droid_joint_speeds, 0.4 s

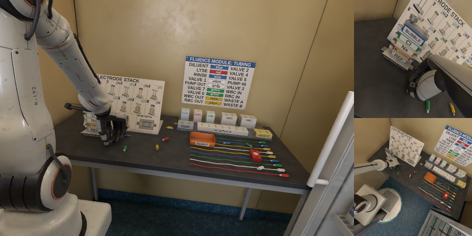R joints -5 -2 139 -29 7 30, 528 48 22, 0 0 -100, 100 -1 0, 17, tips 20 48 176, 30 85 178, 5 87 178, -18 80 173, -39 83 155. Torso joints 463. Base. Camera -233 -301 500, 92 4 -39, 8 -99 9

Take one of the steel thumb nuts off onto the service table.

[0.00, -0.10, -0.03, 0.36, 0.14, -0.43, 0.75, 0.001, -0.025, 0.000, 0.001, 0.019, 0.000, -0.001, 0.018, 0.000, 0.000, 0.033, 0.000, 0.001, 0.029, 0.000, 0.000, 0.000, 0.000, 0.000]
